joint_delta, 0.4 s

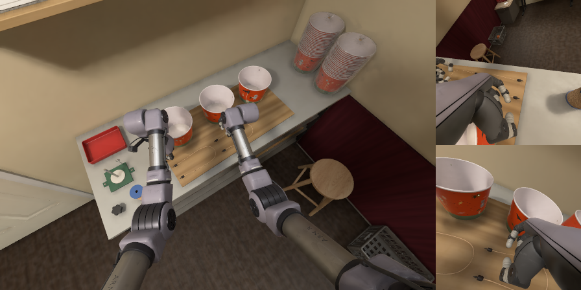R joints 32 -8 65 4 -73 -1, 614 -151 106, -23 16 -96, 97 15 -21, 9, tips 16 30 109, 22 64 110, 5 43 74, -11 40 66, -27 37 59. L joints 39 -13 61 2 -106 -103, 557 156 138, 11 39 -92, 38 83 40, 9, tips 15 -29 108, 22 -63 110, 5 -43 75, -11 -40 66, -27 -38 59. Torso joints 588. Base. Camera 219 -15 859, 41 -10 -91, -24 -97 0

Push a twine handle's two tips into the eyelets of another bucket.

R450498445462715480501t500500500i500500500m500500499r500501499l500500500 L517512436515502287500t499500500i499500500m500500499r500500500l500500500
